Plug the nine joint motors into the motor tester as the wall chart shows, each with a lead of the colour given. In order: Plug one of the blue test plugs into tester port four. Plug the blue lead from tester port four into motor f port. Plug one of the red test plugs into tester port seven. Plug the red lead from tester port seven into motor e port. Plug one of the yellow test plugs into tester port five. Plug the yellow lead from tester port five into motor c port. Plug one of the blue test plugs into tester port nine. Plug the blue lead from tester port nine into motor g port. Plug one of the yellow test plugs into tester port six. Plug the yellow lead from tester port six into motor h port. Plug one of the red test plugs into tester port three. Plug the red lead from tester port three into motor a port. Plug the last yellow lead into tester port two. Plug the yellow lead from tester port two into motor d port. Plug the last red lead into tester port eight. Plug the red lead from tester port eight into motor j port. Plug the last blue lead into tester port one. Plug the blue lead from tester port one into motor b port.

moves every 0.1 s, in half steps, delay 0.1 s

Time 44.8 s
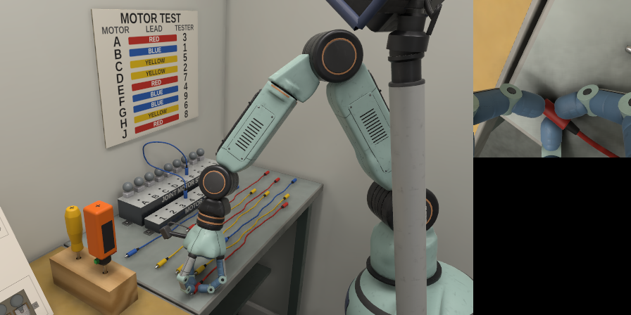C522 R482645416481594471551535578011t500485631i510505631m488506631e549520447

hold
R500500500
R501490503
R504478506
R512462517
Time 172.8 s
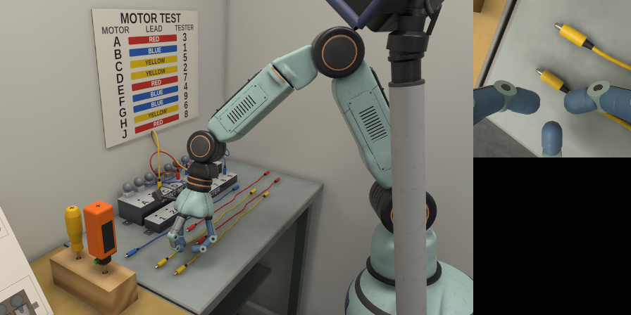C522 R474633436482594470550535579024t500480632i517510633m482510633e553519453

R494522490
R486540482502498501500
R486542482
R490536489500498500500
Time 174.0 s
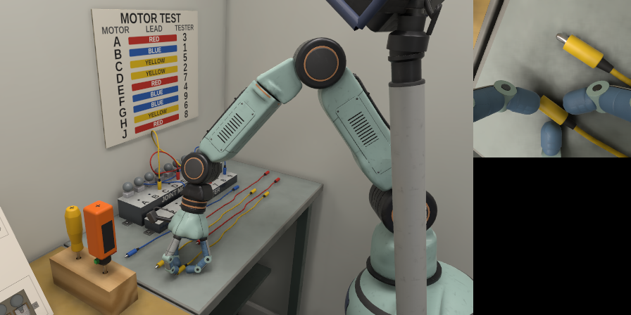C522 R471645432482594471549534580023t500480632i517509632m483509632e544524452

Ri496498500m504498500
Ri496498500m504498500
Rm504498501
Rt500501500i500500501m500501500
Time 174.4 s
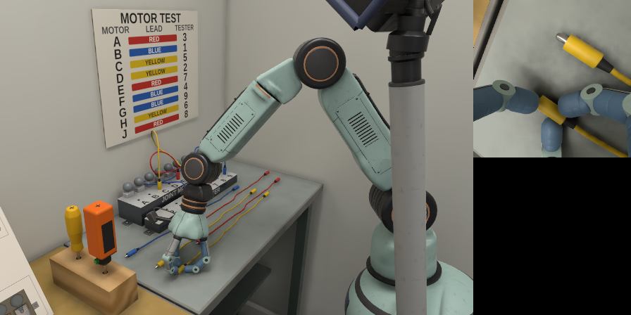C522 R471645432482594471549534580016t500479632i512507632m487507632e544524452

Rt500506497i494496495m506497495
Rt500512493i486493489m513493489
Rt500515491i482490484m518490484
Rt500513492m518490485
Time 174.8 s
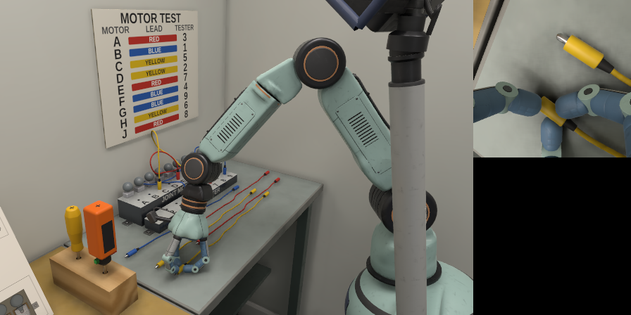C522 R471645432482594471549534580013t500482631i511505631m488506631e544524452

Ri483491486m518491486
Ri483492486
R500500500
R501492503
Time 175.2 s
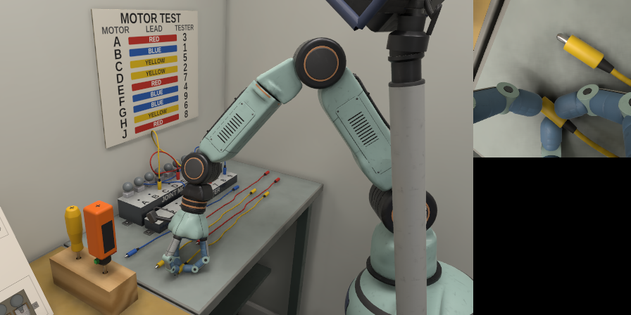C522 R471645432482594471549535580012t500482631i511505631m488506631e544524452

R504480506
R510462516
R517452526
R512466521
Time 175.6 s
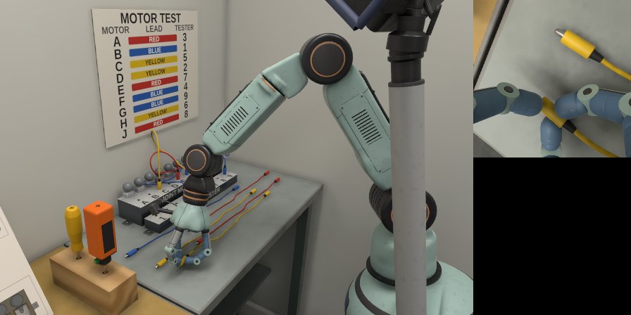C522 R473638435482594471549535580012t500482632i511505631m488506631e549521453

hold
hold
hold
hold
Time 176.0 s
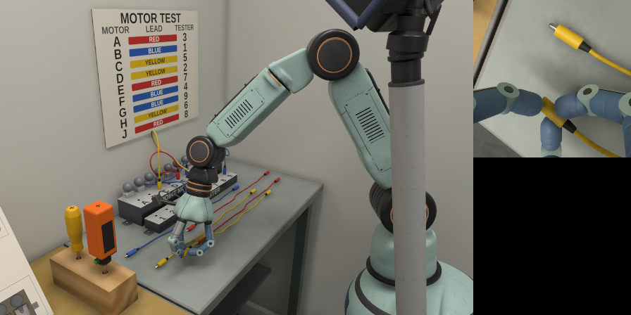C522 R474636436482594471549534580012t500482632i511505631m488506631e551520454

Rt500506503i483493486
Rt500507507i488495492m511495493
Rt500507505
Rm512497492
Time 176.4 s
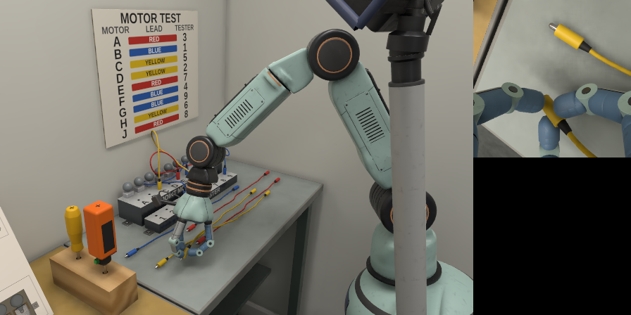C522 R474636436482594471549534580009t500486639i511504631m488504632e550520454

Rt500504501i487497491
Rt500505501
Rt500505502m513498492
hold
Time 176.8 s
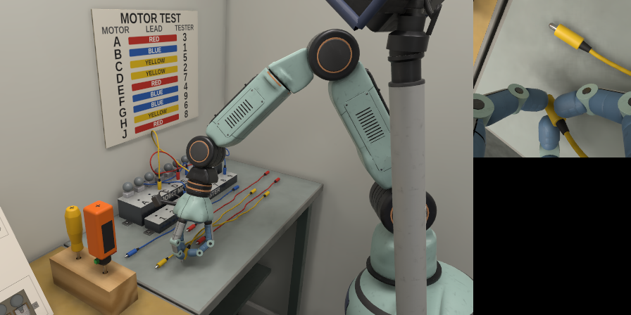C522 R474636436482594471549534580009t500488641i511505632m488504632e550520454

hold
hold
hold
R502492505503496499500
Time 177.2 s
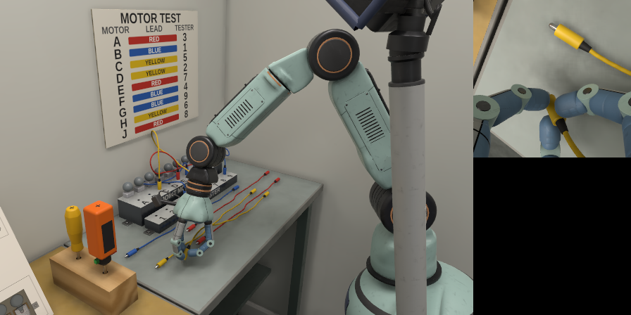C522 R474636436482594471549534580008t500489643i511505632m488505632e550520454

R504482515505492498500
R508464530508484497500
R511448543510474494500
R513436553512468493500
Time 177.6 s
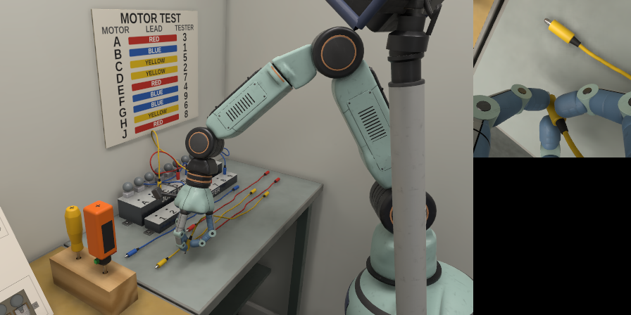C522 R475631441486595473542530586008t500489643i511505632m488505632e553519454

R514430558516466494500
R515428561516466494500
R515428561516464494500
R514430558517464497500
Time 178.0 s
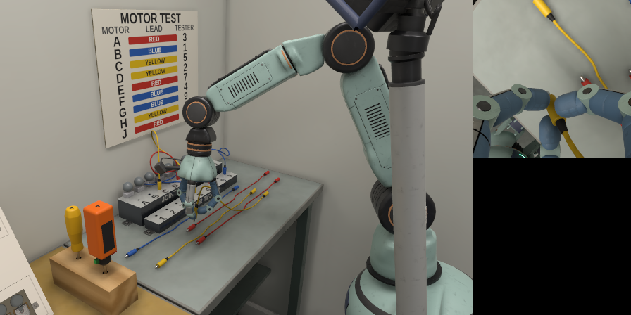C522 R478616454496598481520519596008t500489643i511505632m488505632e558516455

R514430558519466498500
R515438561519466498500
R516446565516466499500
R515464571515466501500
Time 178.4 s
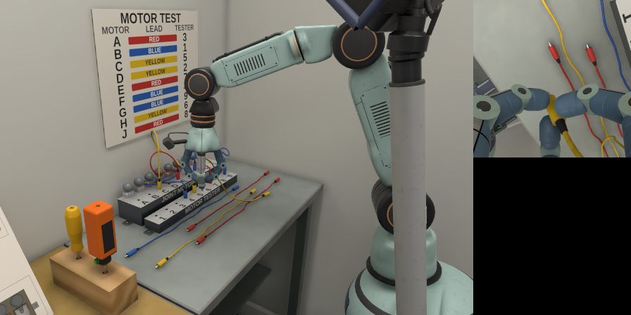C522 R482601467500600494494506600008t500489643i511505632m488505632e563514455

R514478578517464501500
R512494581518466504500
R511506587518466504500
R514514591517466506500
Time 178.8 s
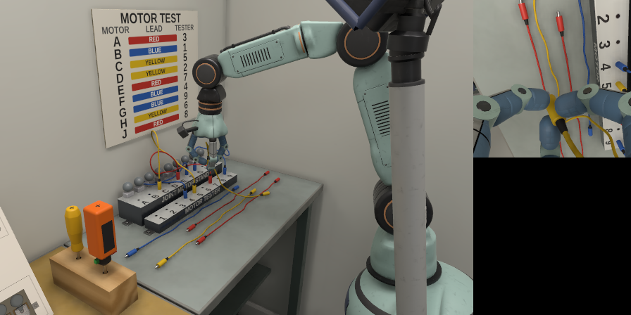C522 R485598488497600507465492593008t500489643i511505632m488505632e567513457

R513516588514466507500
R514514591516466508500
R512514590516466508500
R510518587515466510500
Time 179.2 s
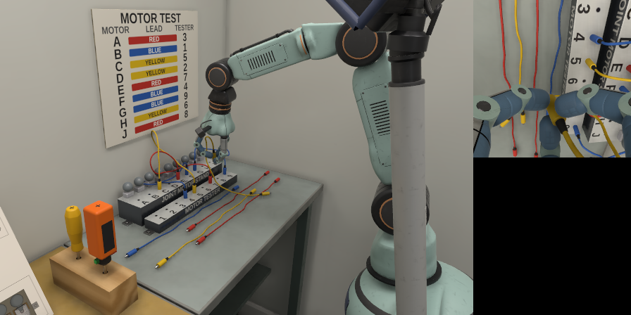C522 R487601505489598515445482582008t500489643i511505632m488505632e568513458

R501524580515466511500
R488536567512466512500
R471548555512466512500
R461558541512468512500
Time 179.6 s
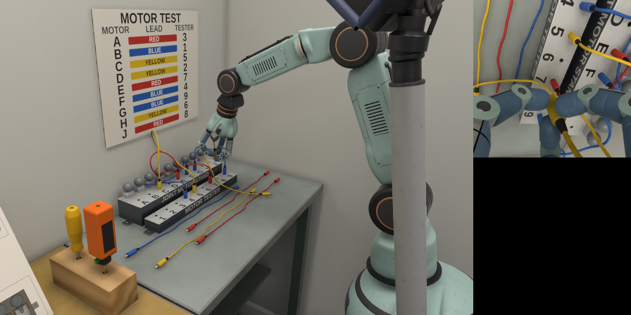C522 R486607522477595519428470563008t500489643i511505632m488505632e567514462

R459562531510472511500
R468558520505484509500
R480552510502492505500
R487548505
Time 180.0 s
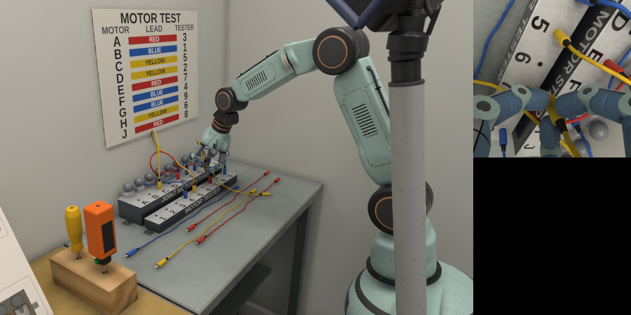C522 R478620528468593519421463549008t500489643i511505632m488505632e559519469

R492540503
R495524502
hold
hold
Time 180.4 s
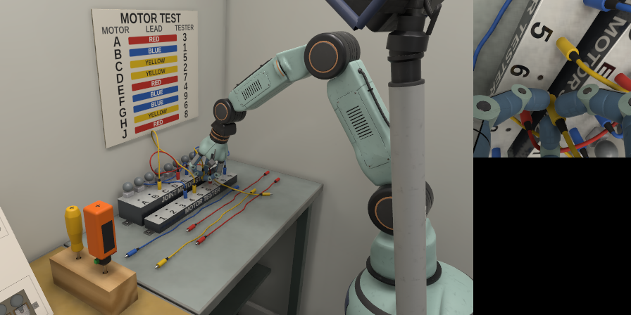C522 R476626529467592519421462548008t500489643i511505632m488505632e555522472

hold
R500512500
R498524499500502500500
R498526499
R500520500
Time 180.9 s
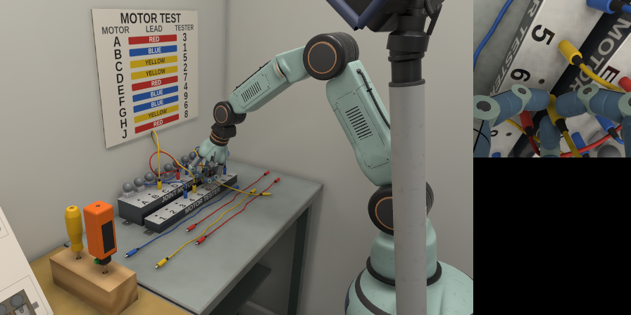C522 R476629529467592520421462548008t500489643i511505632m488505632e554523472

R502512501
R502506501501500498500
R500502500
R498502499500500500500
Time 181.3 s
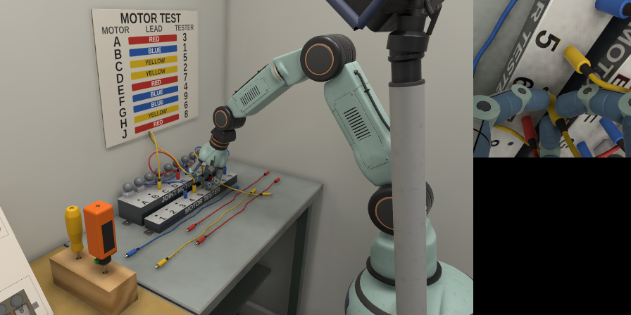C522 R476632529468592520421462548008t500489643i511505632m488505632e553524473

hold
hold
R500504500
R499506502
R499508502
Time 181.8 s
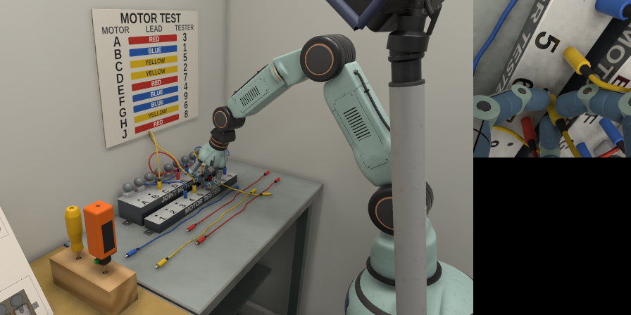C522 R476632528467592520421462548008t500489643i511505632m488505632e553524473

R499510502
R500510500
R500510500
R500512500
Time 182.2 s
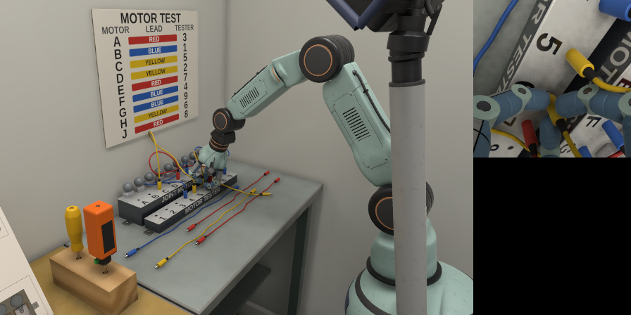C522 R476633529467592520421462548008t500489643i511505632m488505632e553524473

R500514500
R500516500
R500518500
hold
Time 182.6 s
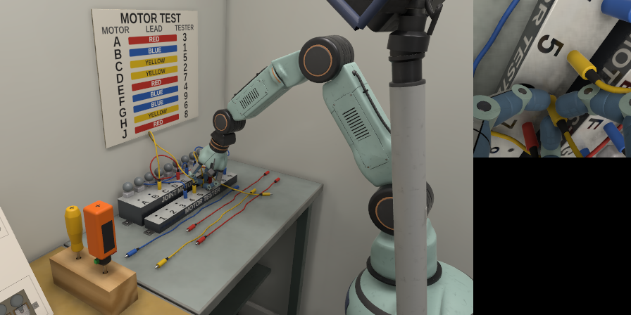C522 R476634529467592520421461548008t500489642i511506632m488506632e553524474

hold
hold
R499512502496500494500t500492489i504503501m497503501
R496512503492500489500t500490488i505503501
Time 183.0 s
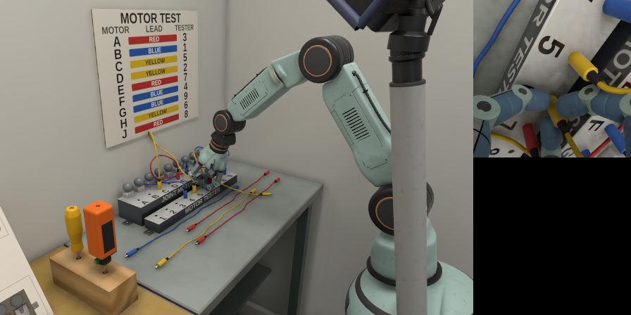C522 R476634529467592520421462548009t500489642i511506632m488506632e552525474

R494506504488500483500t500491489i505503501m496503501
R493498505486500478500t500498498i504502501m497502500
R493496505486500478500t500501502
R493494505487500481500t500502503
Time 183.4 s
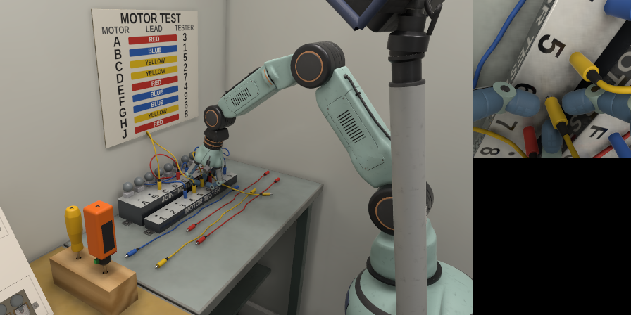C522 R476634529480597512417477551021t500481630i516509633m485509632e549528476

R496496505491498487500
R496498503494498490500
Ri500501500
Rm500501501
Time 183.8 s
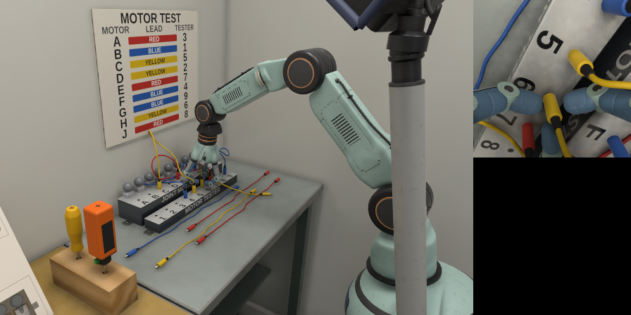C522 R475634529489599506415487551021t500482633i517509633m484509632e545532479

Ri499500500
hold
Rt500505500i496498500m504498500
Ri496497500
R498502499t500504500i496497500m505497500
Rt500504500i495497500m505497500
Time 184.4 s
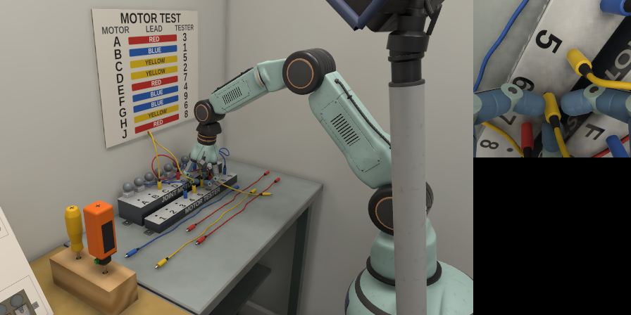C522 R475634529489599506415487551013t500486633i513508633m487508633e544533479

Rt500499500i495497500m505497500
Rt500500499i499499499m501499499
Rt500507495i490495492m510494492
Rt500514491i483491485m517490485
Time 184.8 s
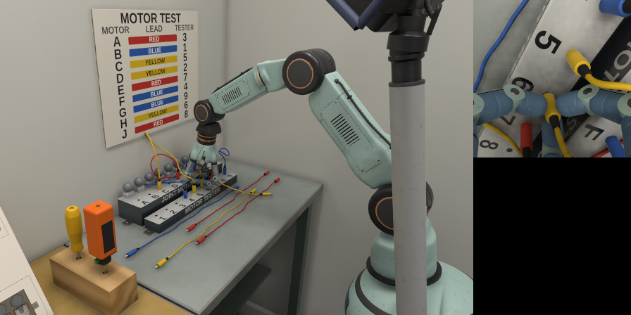C522 R475634529489599506415487551009t500486633i511506634m490506634e544533479

Rt500518487i478488479m522488479
Ri479488480
hold
hold
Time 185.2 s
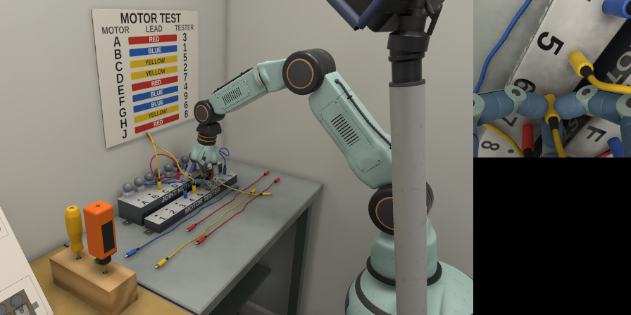C522 R475634529490599506415488551006t500488632i510505632m491505632e544533479

hold
R497504501
R499508502
R499512502
R497516501
R498518499
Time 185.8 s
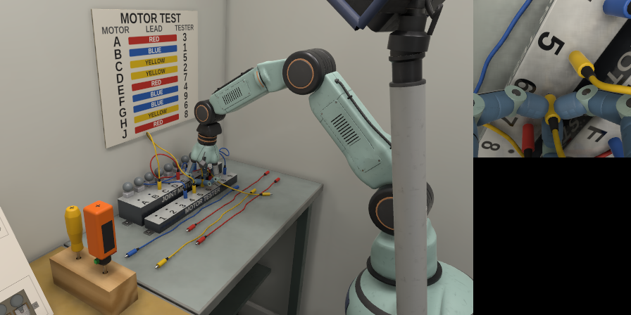C522 R475634529489599506415488551006t500488632i510505632m491506632e544533479

R500520500
R499524502
R499522502
hold
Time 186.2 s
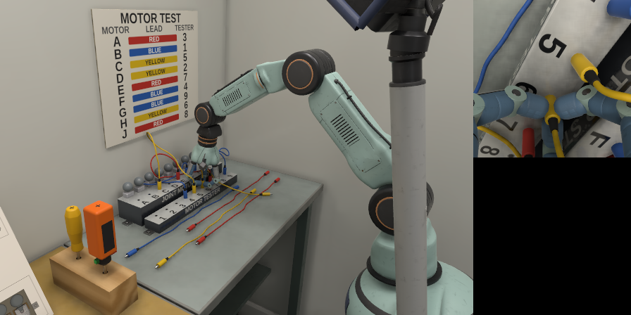C522 R476635529489599506415487551007t500488632i510505632m491506632e544533479

hold
R500514500t500515490i481490484m519489483
R500508500t500506495i491495492m509494492
R500502500t500496500i503502499m497501499
R500492500t500492501i508505501m492504501
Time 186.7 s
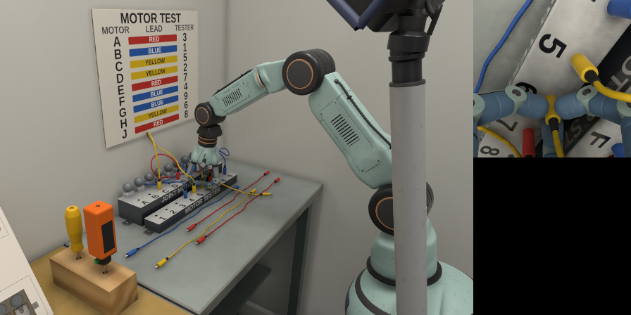C522 R476636529489599506415488551007t500488631i510505631m490506632e544533479

R503476499t500491502i508505502m491505501
R506460496t500495501i507505502m492505501
R512452493497494496500i505503501
R521446488495488491500m497502501
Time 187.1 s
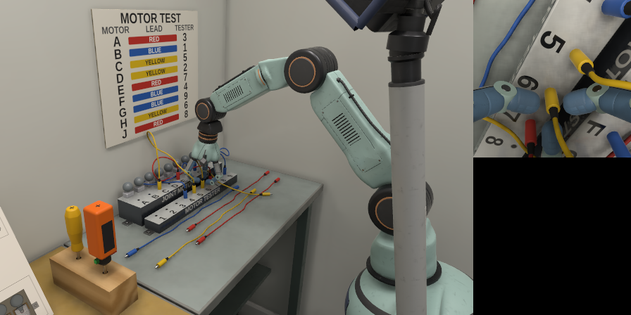C522 R476631529489599506415488551024t500480633i517510632m482510632e546531478

R537444478493480486500i499499500m501499500
R554446470493474483500
R573468482492470480500m502498500
R587494499491470478500
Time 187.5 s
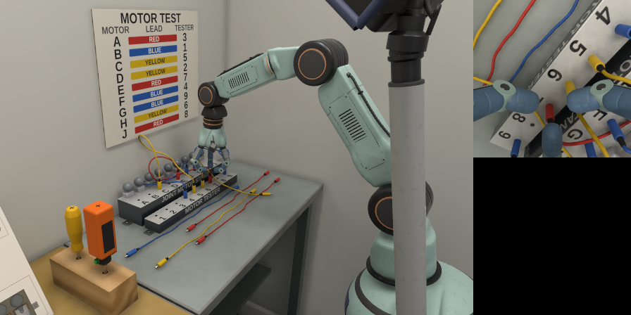C522 R484619524497600501408497539026t500479633i519511633m481511633e551526474

R592510515493470477500m501500500
R594516525495468478500m501500500
R595520528496468476500
R589526527496470476500
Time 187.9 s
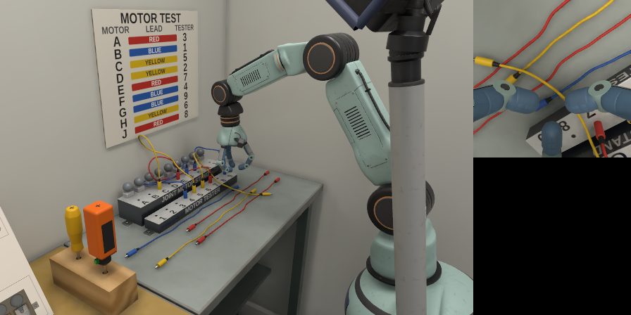C522 R505619527513599498402513516025t500480633i518510633m482510633e556523475

R575544525498472477500
R559558519501472479500
R539554512501478483500
R523540507502486487500
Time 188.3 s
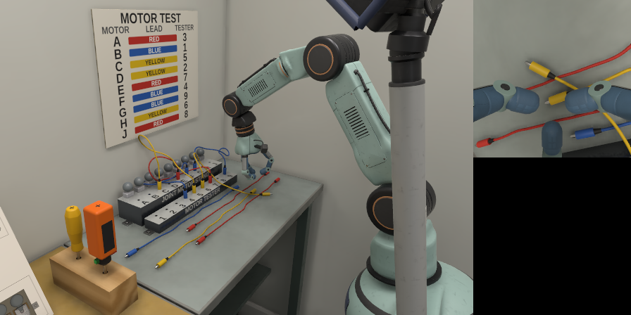C522 R521628532529596501404529495024t500480633i518510633m483510633e556524478

R510520503501492494500
R504506500
hold
hold
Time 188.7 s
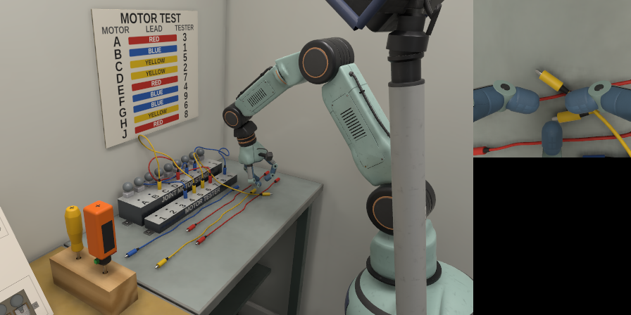C522 R525633533534594504407534488024t500480633i518510633m483510633e554526479

R509516500
R520530501502502501500
R521534501
R517534501
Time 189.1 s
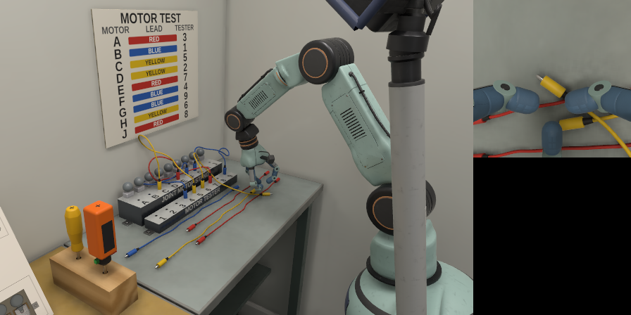C522 R527636533534594504407534489024t500480633i518510633m483510633e554526480

R511530501
R505524498
R502512487
R503504475
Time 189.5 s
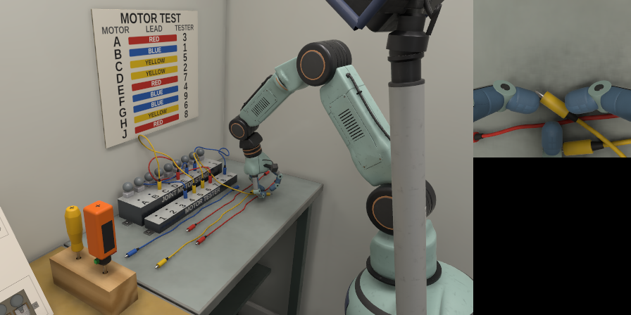C522 R530643533534594504407534489024t500480633i518510633m483510633e553528481

R504500469
R503500466
R503500470
R502500477
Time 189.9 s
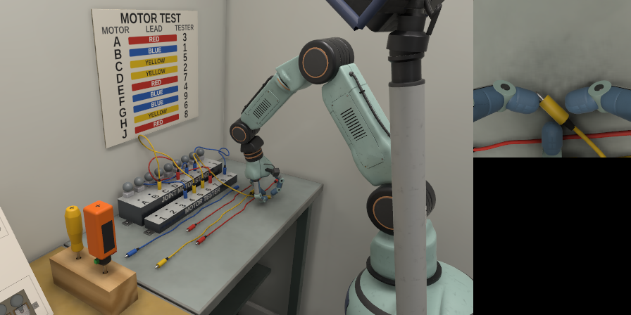C522 R530643527534594504407534489024t500480633i518510633m483510633e554526478

R501500489
R499500502
R499500506
hold
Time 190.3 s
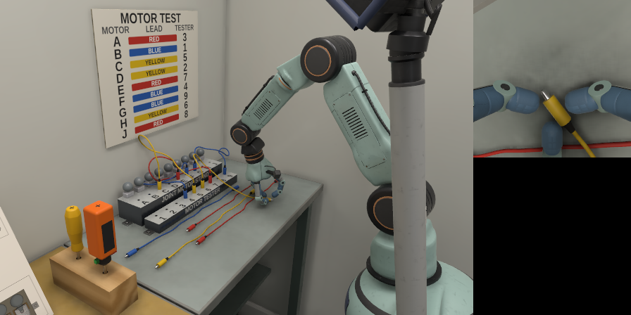C522 R531643524534594504407534489024t500480633i518510633m483510633e555525477

hold
R500500500500506500500
R497500501500516500500
R497500501500524500500
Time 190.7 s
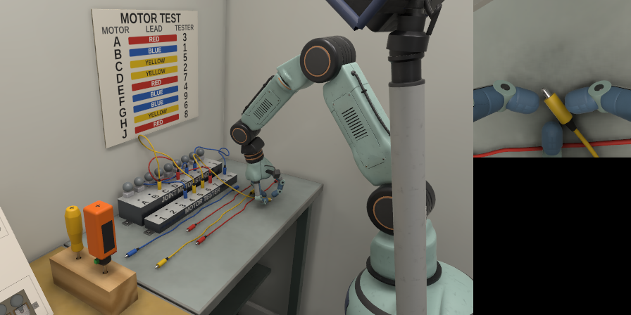C522 R530643525534594504406534491024t500480633i518510633m483510633e554525478

R497500501500530500500
R497502501500532500500
R498504499498530499500
R497506501498522499500
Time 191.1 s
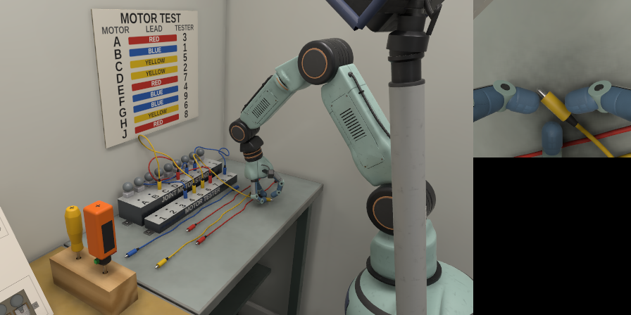C522 R530644524534594496407534511024t500480633i518510633m483510633e554527480

R500510500500512500500
R500508500499506502500
hold
R500502500500500500500
